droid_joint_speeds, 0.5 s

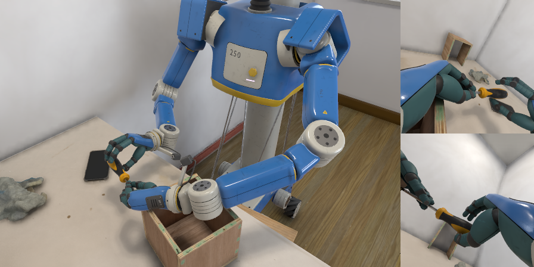R joints 17 24 -41 101 -78 -51 102, 639 -100 859, 94 -1 -33, 33 -11 94, 45, tips 15 16 124, 24 76 125, 6 77 125. L joints 54 38 -55 65 137 -37 -4, 670 1 859, -28 -88 -38, -95 31 -2, 0, tips 16 -40 124, 24 -50 125, 7 -53 126. Torso joints 517. Base. Camera 1004 483 1443, -64 -49 -59, -61 79 0

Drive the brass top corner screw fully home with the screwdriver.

[-0.02, -0.05, -0.01, -0.01, -0.06, -0.08, -0.01, 0.68, 0.000, 0.016, 0.000, 0.000, -0.015, 0.000, 0.000, -0.016, 0.000, 0.00, 0.00, 0.00, 0.00, 0.00, 0.00, 0.00, 1.00, 0.000, 0.000, 0.000, 0.000, 0.000, 0.000, 0.000, 0.000, 0.000, 0.000, 0.000, 0.000, 0.000]
